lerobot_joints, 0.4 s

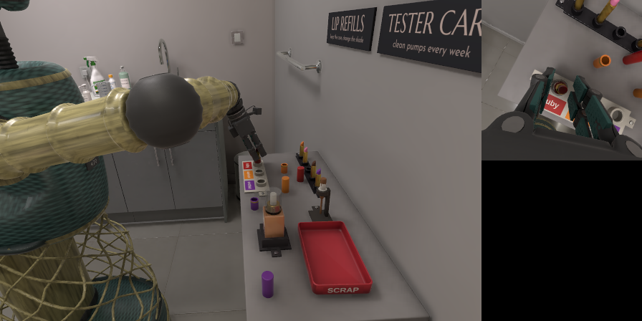R joints 104 12 79 106 -102 -74 -101, 684 203 61, 38 12 -91, 31 -95 0, 34. Torso joints 549. Camera 734 -711 473, -11 89 -44, 99 9 -5
{"j1.pos": 104.2, "j2.pos": 12.4, "j3.pos": 79.3, "j4.pos": 106.2, "j5.pos": -102.4, "j6.pos": -73.5, "j7.pos": -100.9, "grip.pos": 31, "t1.pos": 549.1}

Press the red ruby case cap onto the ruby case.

{"j1.pos": 104.7, "j2.pos": 12.5, "j3.pos": 79.8, "j4.pos": 106.2, "j5.pos": -101.8, "j6.pos": -74.0, "j7.pos": -101.2, "grip.pos": 31, "t1.pos": 548.2}
